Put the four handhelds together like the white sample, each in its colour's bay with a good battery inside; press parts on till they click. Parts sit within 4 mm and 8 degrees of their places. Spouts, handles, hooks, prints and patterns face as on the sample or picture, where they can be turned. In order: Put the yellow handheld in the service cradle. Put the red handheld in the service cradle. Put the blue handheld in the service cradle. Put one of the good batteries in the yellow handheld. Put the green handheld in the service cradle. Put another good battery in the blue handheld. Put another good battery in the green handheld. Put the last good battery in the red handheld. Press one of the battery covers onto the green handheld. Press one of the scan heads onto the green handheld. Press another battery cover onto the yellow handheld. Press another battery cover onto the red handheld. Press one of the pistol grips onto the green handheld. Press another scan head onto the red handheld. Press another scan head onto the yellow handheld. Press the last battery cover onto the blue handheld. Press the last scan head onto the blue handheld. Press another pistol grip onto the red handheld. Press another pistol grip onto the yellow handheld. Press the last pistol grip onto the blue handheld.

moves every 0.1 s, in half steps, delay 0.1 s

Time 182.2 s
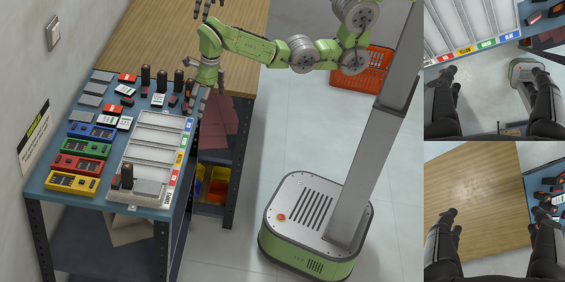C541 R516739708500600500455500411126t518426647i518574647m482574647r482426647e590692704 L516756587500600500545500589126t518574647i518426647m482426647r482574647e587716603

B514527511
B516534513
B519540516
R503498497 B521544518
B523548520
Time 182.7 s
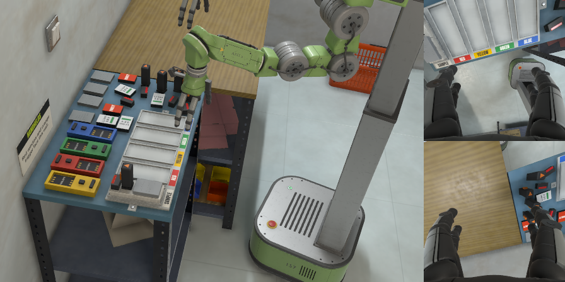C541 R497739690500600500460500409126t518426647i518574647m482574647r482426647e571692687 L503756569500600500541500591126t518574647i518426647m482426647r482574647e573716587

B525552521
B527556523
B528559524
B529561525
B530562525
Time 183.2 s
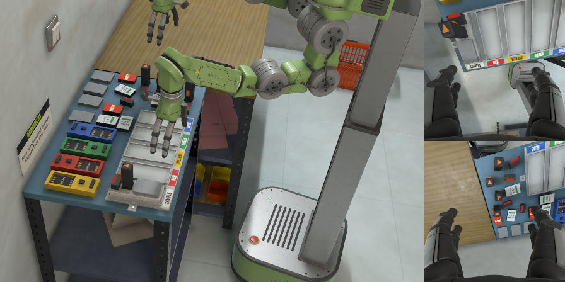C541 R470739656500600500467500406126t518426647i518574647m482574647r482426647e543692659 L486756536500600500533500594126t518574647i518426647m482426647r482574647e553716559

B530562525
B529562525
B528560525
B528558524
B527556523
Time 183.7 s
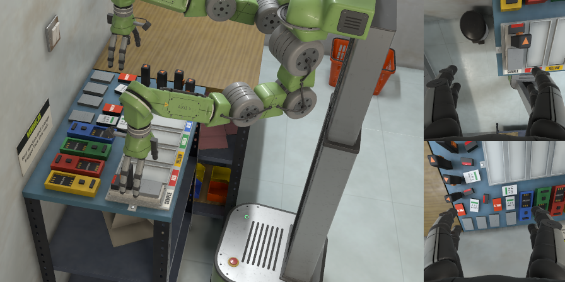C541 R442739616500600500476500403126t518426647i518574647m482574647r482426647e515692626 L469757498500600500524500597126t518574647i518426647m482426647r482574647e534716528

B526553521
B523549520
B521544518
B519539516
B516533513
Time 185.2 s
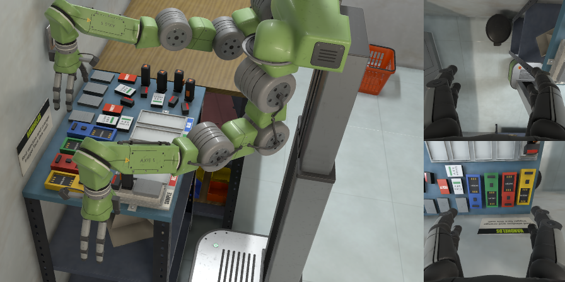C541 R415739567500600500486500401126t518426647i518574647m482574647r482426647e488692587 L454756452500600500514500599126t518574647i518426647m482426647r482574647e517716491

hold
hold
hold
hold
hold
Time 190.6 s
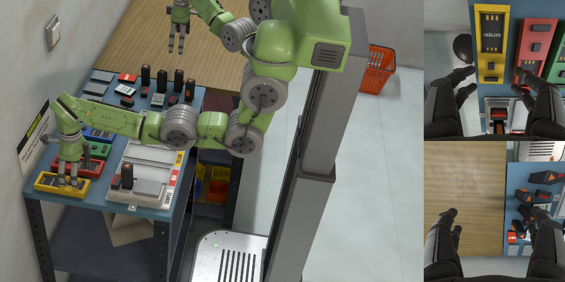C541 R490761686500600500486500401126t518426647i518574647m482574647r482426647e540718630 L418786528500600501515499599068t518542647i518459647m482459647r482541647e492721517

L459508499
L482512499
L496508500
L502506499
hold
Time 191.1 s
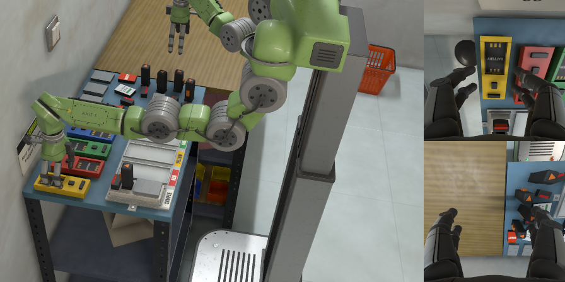C541 R490761686500600500486500401126t518426647i518574647m482574647r482426647e541718630 L410788528500600501515499599068t518542647i518459647m482459647r482541647e486719518

hold
L502498499500502500500
hold
R503498497
hold
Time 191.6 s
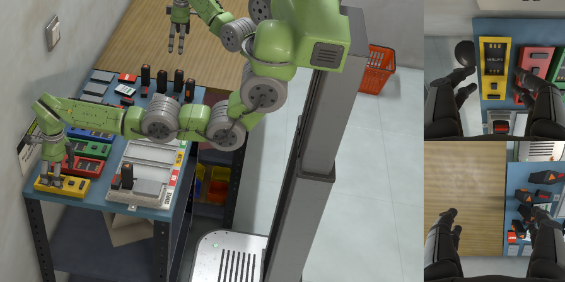C541 R490761686500600500486500401126t518426647i518574647m482574647r482426647e541718630 L409788528500600501516499599068t518542647i518459647m482459647r482541647e486719518

L504500499
L504506499
L502514499
L502526499
L502536499
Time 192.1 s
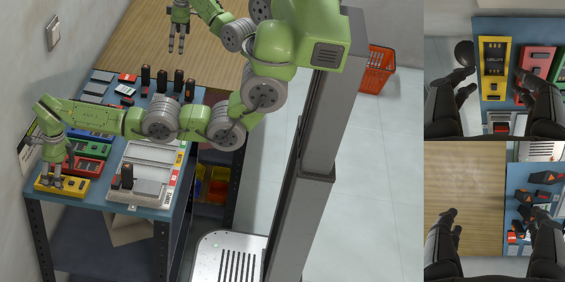C541 R490761686500600500486500401126t518426647i518574647m482574647r482426647e541718630 L410790528500600501516499599068t518542647i518459647m482459647r482541647e486720518

L502532499
L502520499
hold
hold
hold
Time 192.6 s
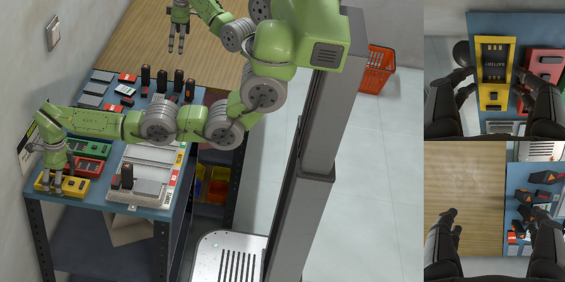C541 R490761686500600500486500401126t518426647i518574647m482574647r482426647e541718630 L409796528500600501516499599068t518542647i518459647m482459647r482541647e486722518

hold
L502502499t500497500i500503500m500503500r500497500
Lt500492500i500508500m500508500r500492500
Lt500496500i500503500m500503500r500497500
Lt500494499i500510499m500510499r500490499
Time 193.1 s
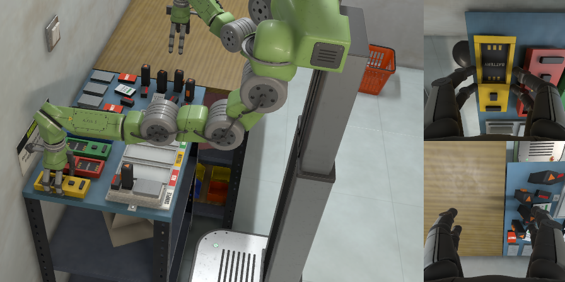C541 R490761686500600500486500401126t518426647i518574647m482574647r482426647e541718630 L409796528500600501516499599057t518537647i518464647m482464647r482536647e486722518

Lt500487497i500521495m500521495r500479495
Lt500478494i500533490m500533490r500467490
Lt500477494i500533490m500533490r500466490
Lt500478494r500467490
L504492499
L504484499498502501500
L509466501498510501500
L518448508500520500500
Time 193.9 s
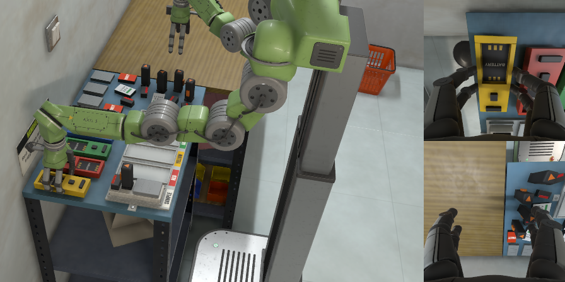C541 R490761686500600500486500401126t518426647i518574647m482574647r482426647e541718630 L410794528500600500519500598054t518535646i518465646m482465646r482535646e487722518

L536438520500544500500e530504505
L553442530500570500500
L570456539500590500500
L576470543499600498500
L579480546499604498500
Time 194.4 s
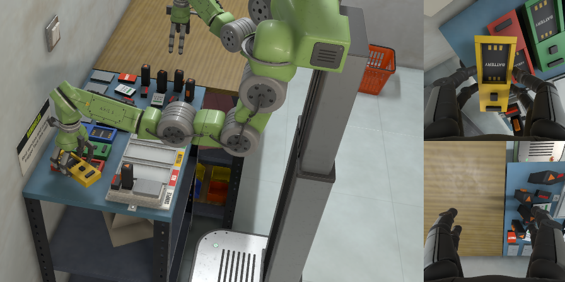C541 R490761686500600500486500401126t518426647i518574647m482574647r482426647e541718630 L424781537499600500573501568054t518535646i518465646m482465646r482535646e500725520

L579486546499606498500
L578492544499606498500e553526509
L579494546499606498500e551528508
Re498502501 L579494546499606498500e548526507
L579494546499606498500e547520505
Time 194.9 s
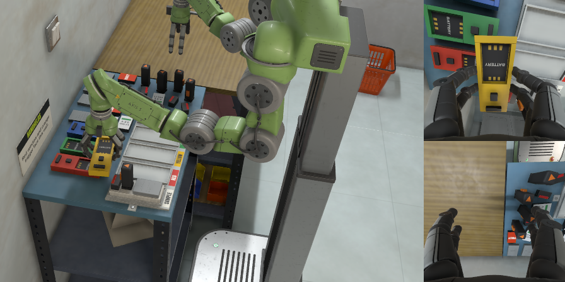C541 R490761686500600500486500401126t518426647i518574647m482574647r482426647e540718630 L443779549498600500598502480054t518535646i518465646m482465646r482535646e515732522

Re498498501 L579496546499606498500e545520504
L581498545499606498500
L581500545499606498500
L578504544499604498500
L576514543499602498500
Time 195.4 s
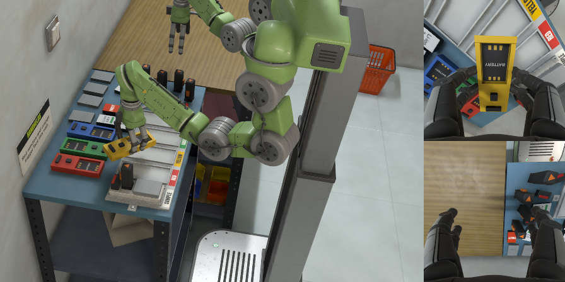C541 R490761686500600500486500401126t518426647i518574647m482574647r482426647e540718630 L463779561499600500542501409054t518535646i518465646m482465646r482535646e528738522

L570524539499594498500
Re498498501 L555536530499572498500e523536497
L535540518499546498500
L518532508501524497500
L508518503502510499500
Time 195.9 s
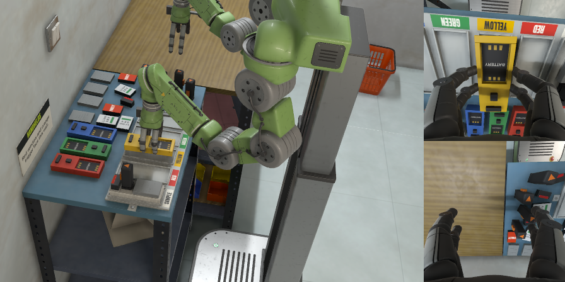C541 R490761686500600500486500401126t518426647i518574647m482574647r482426647e540718630 L475788568500600500486500401054t518535646i518465646m482465646r482535646e533745521

hold
hold
hold
L501506497500498500500
L501514497
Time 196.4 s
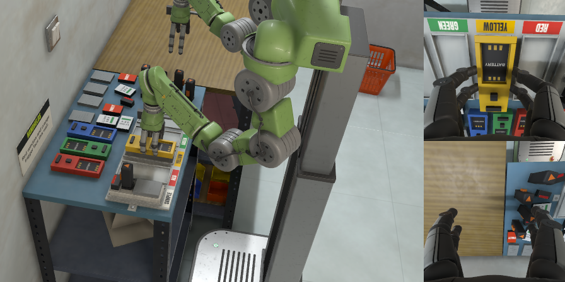C541 R490761686500600500486500401126t518426647i518574647m482574647r482426647e540718630 L475789569500600500486500401054t518535646i518465646m482465646r482535646e534746521

L501516497
L501514497
L501510497
L501510497
L501510497
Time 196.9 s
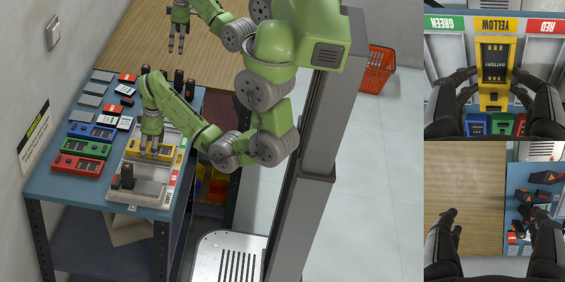C541 R490761686500600500486500401126t518426647i518574647m482574647r482426647e540718630 L475793568500600500486500401054t518535646i518465646m482465646r482535646e534747521

L501510497
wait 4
Lt500484497i500525494m500525494r500475494
L504498499t500495499i500509499m500509499r500491499
Lt500501500i500499500m500499500r500501500
Lt500501500i500499500m500499500r500501500
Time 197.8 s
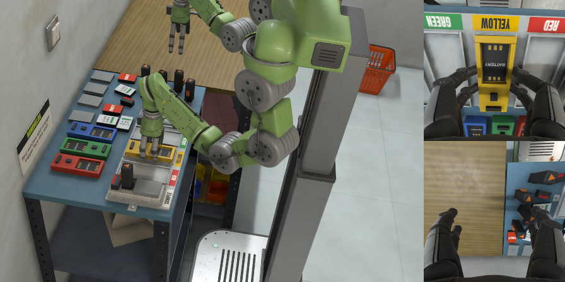C541 R490761686500600500486500401126t518426647i518574647m482574647r482426647e540718630 L475794568500600500486500401056t518536646i518464646m482464646r482536646e534748521

L501500497t500501500i500498500m500498500r500501500
L501498497t500502500i500498500m500498500r500502500
L501494497t500505500i500495500m500495500r500505500
L499486496
L484472493i500497500m500497500r500503500
L468460489
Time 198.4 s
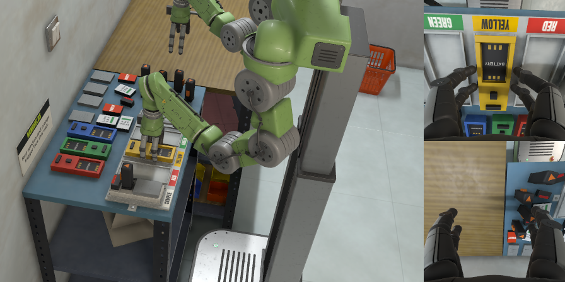C541 R490761686500600500486500401126t518426647i518574647m482574647r482426647e540718630 L475793568500600500486500401067t518542646i518459646m482459646r482541646e533747521

L434460481
L402470471
L380480464
L370488462
L368492461
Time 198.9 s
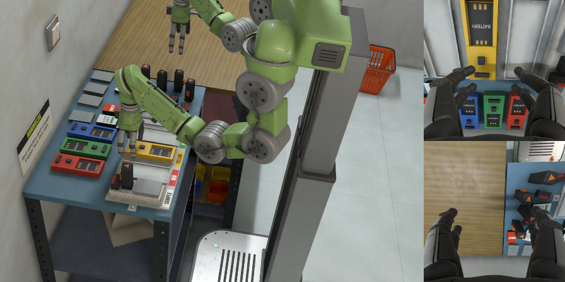C541 R490761686500600500486500401126t518426647i518574647m482574647r482426647e540718630 L452785562501600500486500401068t518542646i518458646m482458646r482542646e515740527

L368494461
Re500500500 L372496461e398468509
L377498463e403460505
Re497502503 L399506469e421462502
L426514478
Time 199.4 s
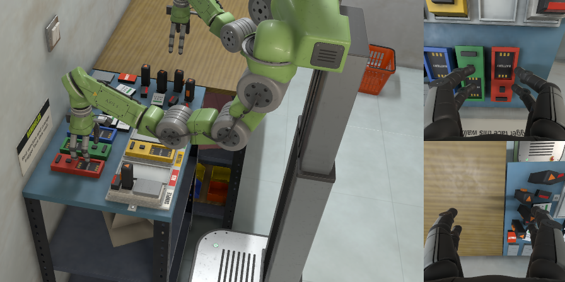C541 R490761686500600500486500401126t518426647i518574647m482574647r482426647e541718630 L419785552501600500486500401068t518542646i518458646m482458646r482542646e489730528

L460514486
L484512493
hold
hold
L502500499501502502500
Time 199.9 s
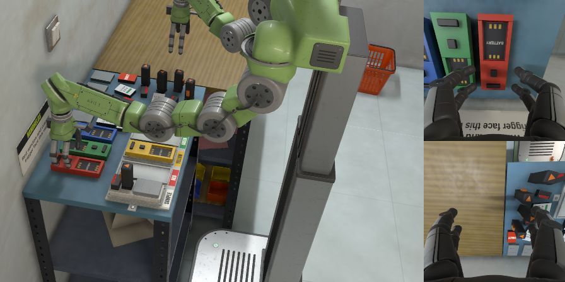C541 R490761686500600500486500401126t518426647i518574647m482574647r482426647e541718630 L411788550500600500486500401068t518542646i518458646m482458646r482542646e485728528

hold
hold
L501504497
L501512497
L501526497
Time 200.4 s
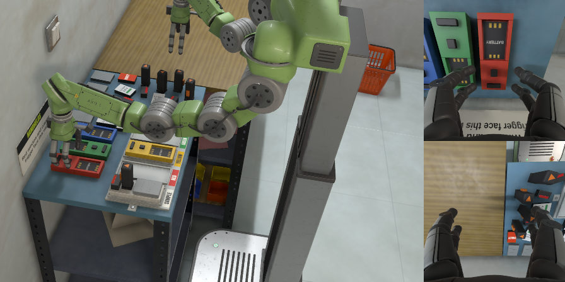C541 R490761686500600500486500401126t518426647i518574647m482574647r482426647e541718630 L411789550500600500485500401068t518542646i518458646m482458646r482542646e485729528

L502536495
L503532497
L501520497
L502508499
hold
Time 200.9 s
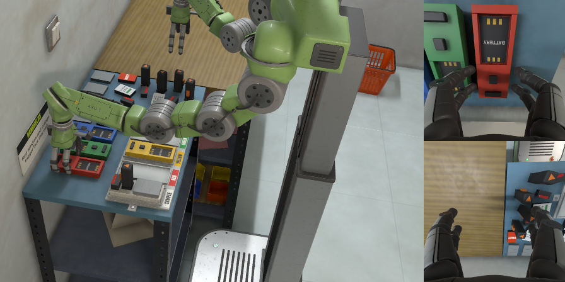C541 R490761686500600500486500401126t518426647i518574647m482574647r482426647e541718630 L410796550500600500485500401068t518542646i518458646m482458646r482542646e485730528

hold
hold
L501500497t500494500i500506500m500506500r500494500
L501502497t500489500i500511500m500511500r500489500
Lt500496500i500506500m500506500r500494500
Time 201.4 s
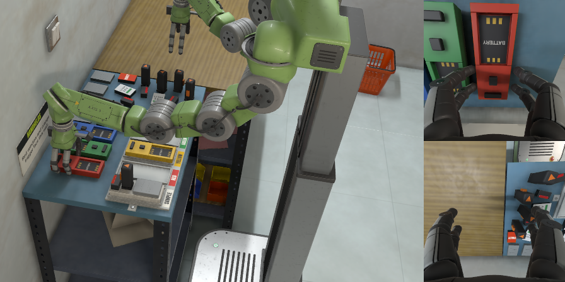C541 R490761686500600500486500401126t518426647i518574647m482574647r482426647e541718630 L410796550500600500485500401059t518537646i518462647m482462647r482537647e485730528

Lt500492499i500514498m500514498r500486498
Lt500484496i500526493m500526493r500474493
Lt500478494i500532490m500532490r500467490
hold
L504496499i500531491
L504492499
L504486499500500500500
